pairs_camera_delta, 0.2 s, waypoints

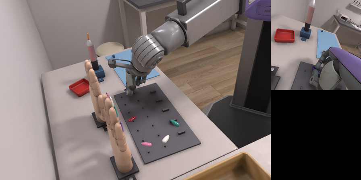R -23 7 799, -16 84 52, -8 -54 84, 0, tips 18 37 104, 20 55 102, 7 33 77, -8 30 70, -17 30 62. Base. Camera 1312, -11 -78 -61

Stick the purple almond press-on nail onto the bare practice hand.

position x=-3 y=-5 z=-5 rotation rx=+0.3 ry=-8.0 rz=-2.9 thumb thumb_x=+0 thumb_y=+1 thumb_z=-1 index index_x=+0 index_y=-2 index_z=-1 middle middle_x=+0 middle_y=+0 middle_z=+0 ring ring_x=+0 ring_y=+0 ring_z=-2 little little_x=+1 little_y=+0 little_z=+1 | base forward=+0 left=+0 turn_left=+0.0
